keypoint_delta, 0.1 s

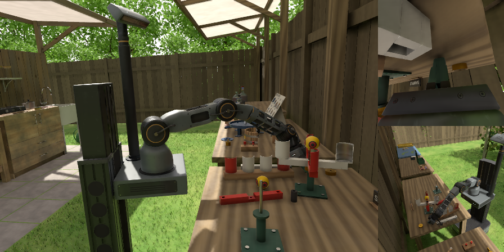R 525 445 1100, 43 82 -37, 66 0 75, 0. Base. Camera 468, -1 19 98, 100 5 0

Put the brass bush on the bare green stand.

R502485498483497470532496533 B500500500
